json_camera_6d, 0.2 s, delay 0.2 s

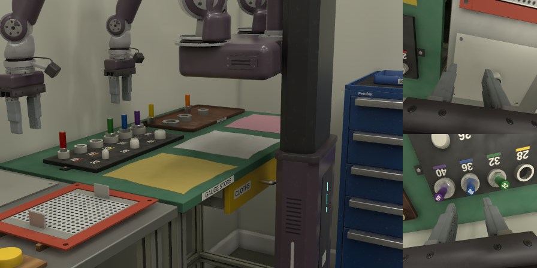R -250 -112 1699, 0 97 23, -52 20 -83, 44. L -403 -19 1253, 2 97 24, -51 22 -83, 44. Base. Camera 1262, -1 -97 -23
{"right": {"position": [-0.250, -0.112, 1.699], "rotation": [0.857, 0.121, -0.501, -0.516, 0.196, -0.834], "gripper": 0.044}, "left": {"position": [-0.403, -0.019, 1.253], "rotation": [0.859, 0.106, -0.501, -0.512, 0.216, -0.832], "gripper": 0.044}, "base": [0.000, 0.000, 0.000]}

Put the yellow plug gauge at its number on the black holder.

{"right": {"position": [-0.224, -0.125, 1.768], "rotation": [0.857, 0.121, -0.502, -0.516, 0.202, -0.833], "gripper": 0.044}, "left": {"position": [-0.403, -0.019, 1.253], "rotation": [0.859, 0.106, -0.501, -0.512, 0.214, -0.832], "gripper": 0.044}, "base": [0.000, 0.000, 0.000]}
